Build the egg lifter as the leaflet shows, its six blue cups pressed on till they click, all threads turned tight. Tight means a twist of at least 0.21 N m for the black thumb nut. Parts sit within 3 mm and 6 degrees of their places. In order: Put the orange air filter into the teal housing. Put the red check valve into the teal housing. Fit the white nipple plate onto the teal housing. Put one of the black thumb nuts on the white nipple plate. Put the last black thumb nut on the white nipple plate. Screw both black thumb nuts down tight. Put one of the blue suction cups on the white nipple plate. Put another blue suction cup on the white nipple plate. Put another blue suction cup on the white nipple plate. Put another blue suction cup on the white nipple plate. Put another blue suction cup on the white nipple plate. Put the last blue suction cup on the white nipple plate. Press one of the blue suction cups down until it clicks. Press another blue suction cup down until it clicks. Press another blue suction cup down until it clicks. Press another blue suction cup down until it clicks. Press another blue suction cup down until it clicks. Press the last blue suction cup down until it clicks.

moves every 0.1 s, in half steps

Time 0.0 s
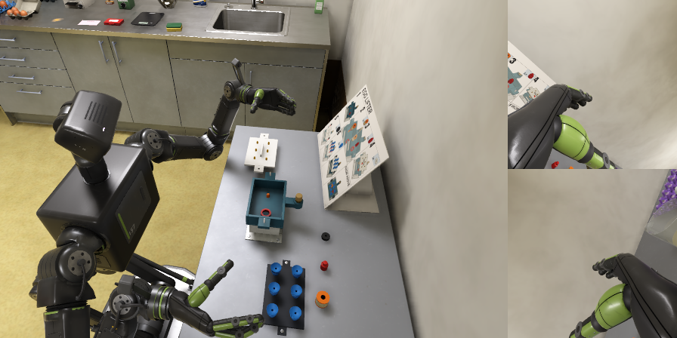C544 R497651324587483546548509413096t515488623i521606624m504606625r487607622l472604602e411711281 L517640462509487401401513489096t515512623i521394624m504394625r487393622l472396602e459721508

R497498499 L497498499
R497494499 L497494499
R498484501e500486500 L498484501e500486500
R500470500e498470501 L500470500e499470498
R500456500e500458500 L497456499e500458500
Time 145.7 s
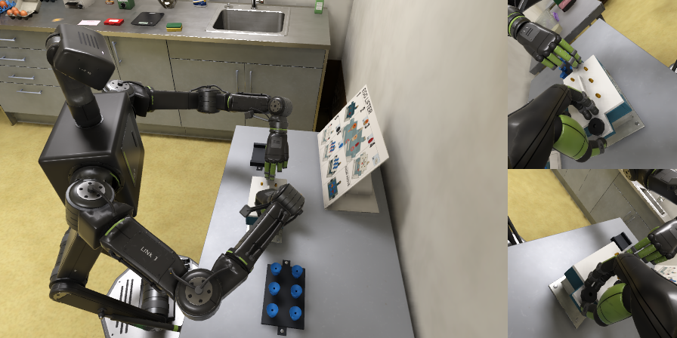C544 R511703407500600500468500595022t515529625i524566626m506566625r490540566l478539559e475665328 L518703458500600499511501599038t515480624i523427626m506427625r490460566l479461559e461671516

R497500499499546498500t502514496i499490498m500491497r500500497l501500497
R497498499500562500500t503516495i499491497m500490496
R497498499500576500500t503517495i499490497r500500497l501500497
R497498499500584500500t504519494i498489497m499489496r500500497
R497498499500586500500l500500498
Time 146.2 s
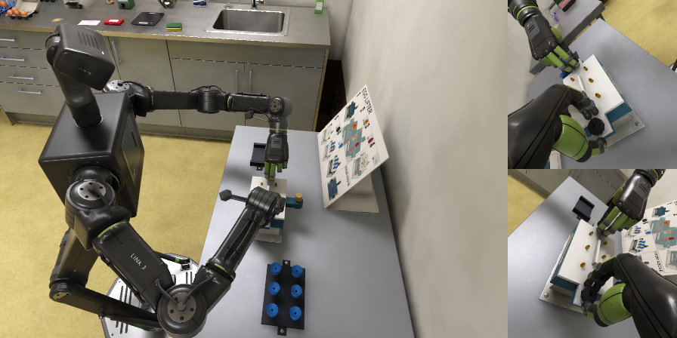C544 R511704407500600500536500593019t514530624i524565626m506564625r490540561l479539555e468664319 L518704458500600500511500599037t515480624i523428625m506427625r490460566l479461559e461671516

R498500501500588500500r500500497l500500498e490514494 Li500500501
R498500501499590498500i498489496l500500498
R497500502499590498500t504519493r500501497l500501498
R498500501499592498500
R498498501500592500500 Li501499500
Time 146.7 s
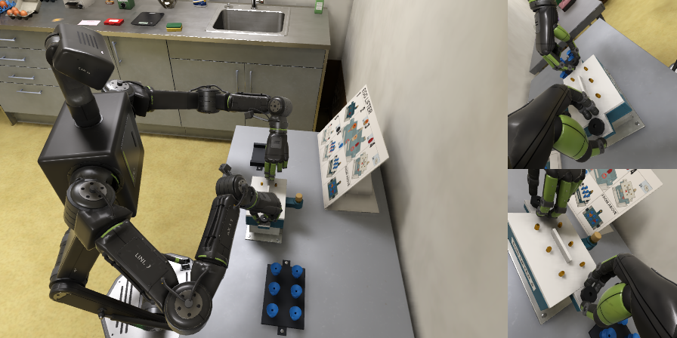C544 R511704407500600500594500534018t515530624i524564625m506563625r490541558l479540552e469668323 L518704458500600500511500599037t515480624i523428625m506427625r490460566l479461559e461671516

R499498503500584500500m500491497r500501499l500501499e540508560
R499498503499568498500
R498498501499550498500
R498498501500532500500t503521493r499501499l500501499 Li500499500
Rt501510498i499495499m500496499r500501499
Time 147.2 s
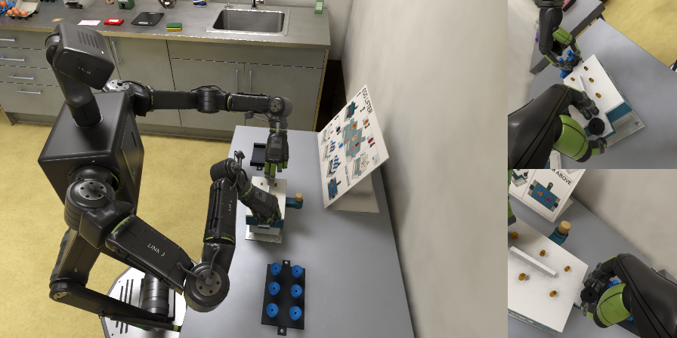C544 R511704407501600500599499485019t515529624i524564625m506562625r490542557l478542551e477671335 L518704458500600500511500599037t515480624i524428625m506427625r490460566l479461559e461671516

R498498501498498501500t500499500i500499500m500499500r500499500l500499500
R498498501498486501500t500498500i500502500m500502500r500499501l500499501
R498498501500474500500t500496500i500504500m500504500
R498498501501458502500t500495500i500507500m500508500r500500502l500500501
R497500499501440502500t500495500i500505500m500508500r500499504l501498503e474480450
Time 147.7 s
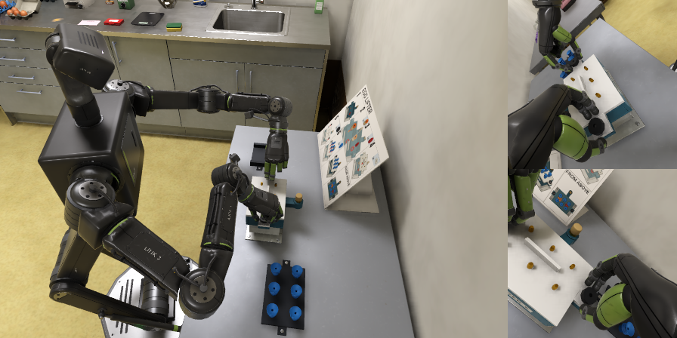C544 R511704407500600500599500511030t515524624i524570625m506569625r490541558l478541552e475669331 L518704458500600500511500599037t515480624i524427625m506427625r490460566l479461559e461671516

R497498499500426500500t500497500m500505500l501498506
R497498499502416499500t500499500m500501500r500500506 Li500498501
R497498499502410499500
R499498498502412499500l500500502
R499496498501414502500r500500502
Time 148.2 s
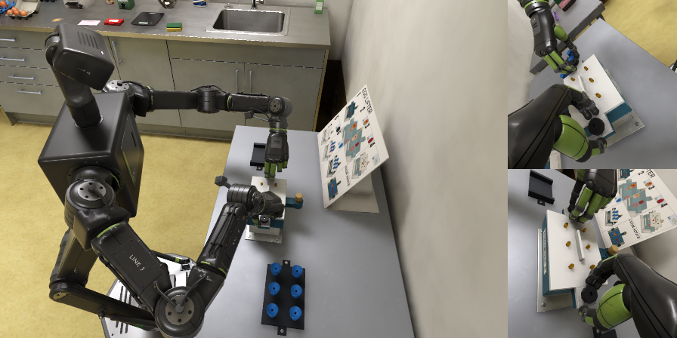C544 R511704407500600499561500579034t515522624i524571625m506571625r490540565l478539559e467664318 L518703458500600500511500599037t515480624i524428626m506427625r490460566l479461559e461671516

R500496500501412502500 Li500498500
R500498500502412499500
R498498501502410499500
R497498502500414500500t500504500i500496500m500495500
R497496502500428500500
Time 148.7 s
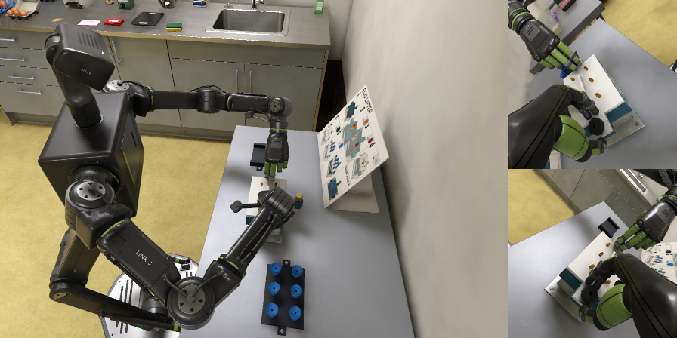C544 R511704407500600500484500599030t515524624i524569625m506569626r490540566l478539559e472665324 L518704458500600500511500599037t515480624i524427625m506427625r490460566l479461559e461671516

R497496502500448500500t500504500i500495500m500495500
R498498501500474500500t500503500i500495500m500495500
Rt500503500i500495500m500495500
Rt500503500i500495500m500499499
Rt500501500i500499500m500498499
R497500499499502498500t501508498i499496498m500494497r500500499l501500499
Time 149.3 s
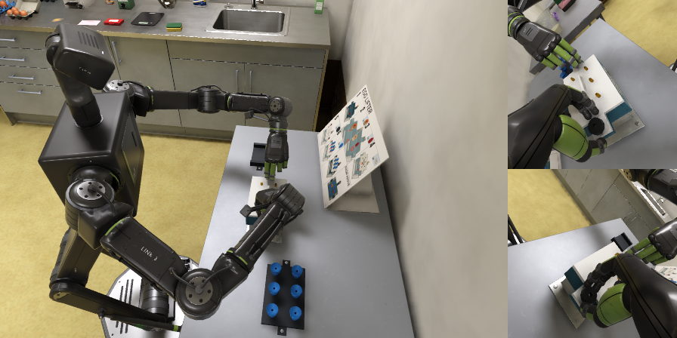C544 R511703407500600500467500595022t515527624i524564626m506565626r490540566l478539559e475665329 L518704458500600500511500599037t515480624i524427625m506427625r490460566l479461559e461671516

R497498499499508498500t501514496i498493497m500491497r500500497l501501497
R499498498500516500500e493494488
R499498498500528500500t501514496i499492498m500491497r500500497l501500497
R499498498500544500500r500500497l500500498
R499498498500566500500t502516496i499491498m499489496l500500498
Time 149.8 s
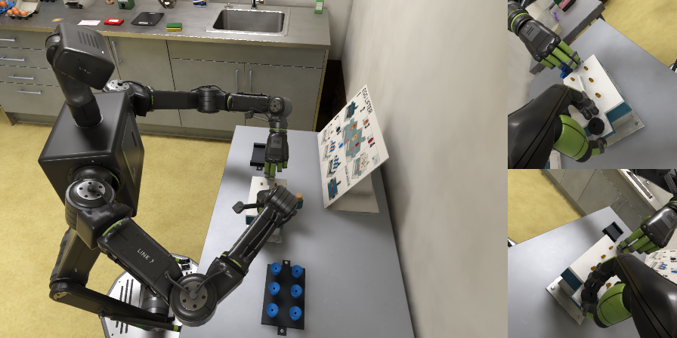C544 R511704407500600500489500599019t515529624i524563625m507564625r490540562l479540555e472664324 L518704458500600500511500599038t515480624i524427625m506427625r490460566l479461559e461671516

R499498498499580498500t502518495m499488496r500500497l500500498
R497500499499584498500t502519494i498490497m499488495l500501498
R497500499500586500500t502518494r500501497l500501498
R498500501502588499500l500501498 Lm499500500
R498500501500590500500
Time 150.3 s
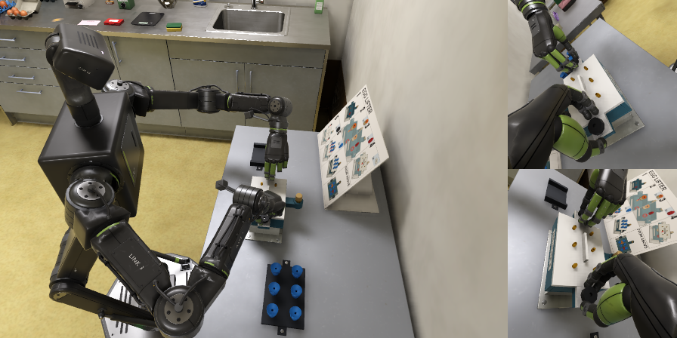C544 R511704407500600500563500578019t515529624i524563625m506564625r490541558l479541552e467663318 L518704458500600500511500599038t515480624i524427625m506427625r490460566l479461559e461671516

R498500501500592500500r499501499l500501499
R498500501500598500500
R500500500499596498500 Lm501500500
R500498500499582498500m500489496r500501499
R498498501500560500500
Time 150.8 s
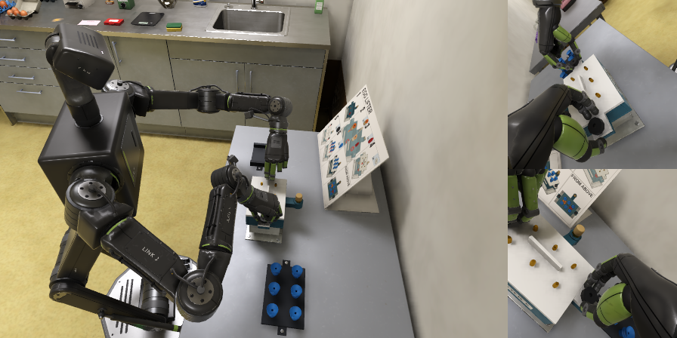C544 R511703407501600500600499503019t515529624i524562625m506563625r490542557l478542551e475669331 L518704458500600500511500599038t515480624i524427625m506427625r490460566l479461559e461671516

R498498501498538501500t501517495i499492498m500491497r500501499
R497498499498520501500t501509498i499496499m500495498
R497500499500502500500t500501500i500499500m500499500r500499500
R497500499500486500500t501498500i500502500m500502500
R497498499500474500500t501497500i500504500m500504500
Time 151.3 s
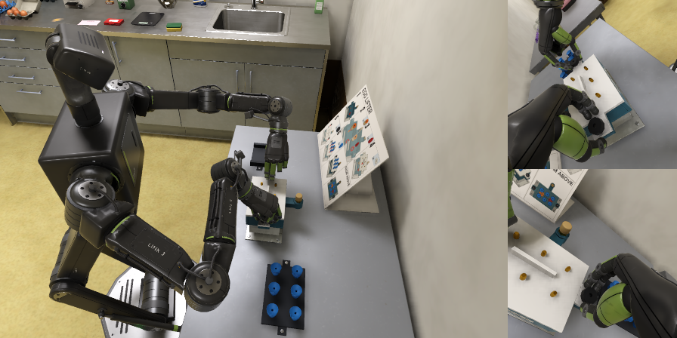C544 R511703407501600500599499487021t515527624i524563625m506564626r490542556l478542551e477670334 L518704458500600500511500599038t515480624i524427625m506427625r490460566l479461559e461671516

R497500499500460500500t500494500i500507500m500507500r500499502l500499501
R497500499500442500500t499494500i500507500l500498504
R499498498500428500500t499497500i500504500r500499506l500499503
R497498499501416502500i500502500r500499504l501499505
R497498499501410502500t500501500e470476455
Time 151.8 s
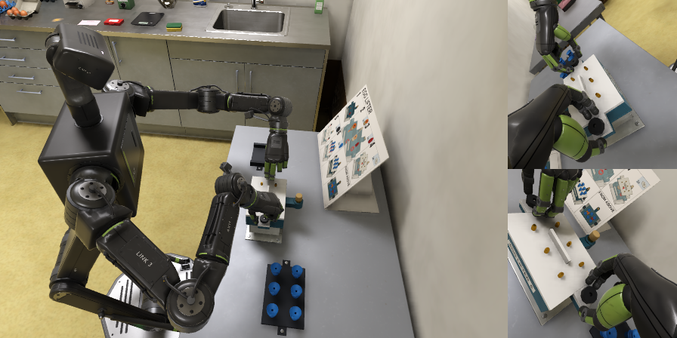C544 R511704407500600499589500546035t515521624i524571625m506571626r490540561l478540555e469666322 L518704458500600500511500599037t515480624i524427625m506427625r490460566l479461559e461671516

R499498498502412499500r500500502l500500503
R500498500502412499500r500500502l500500502
R498498501501412502500m500499499r500500502l500500502
R495498503501412502500r500500502
R498496501502410499500r500500502
